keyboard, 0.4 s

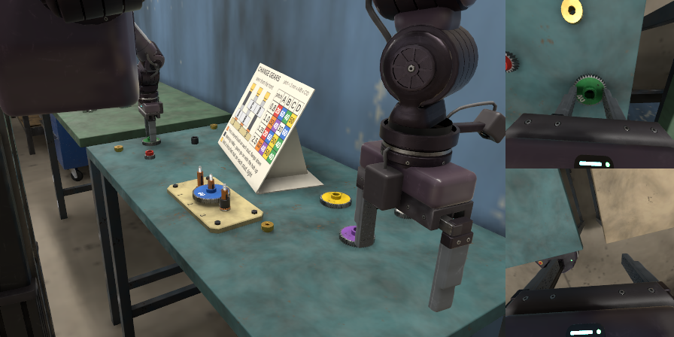R 154 271 403, 0 100 0, 39 0 -92, 110. L -345 476 1461, 0 100 0, -43 0 90, 45. Base. Camera 1362, 0 38 93, 100 0 0

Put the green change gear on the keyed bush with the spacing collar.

L> x38
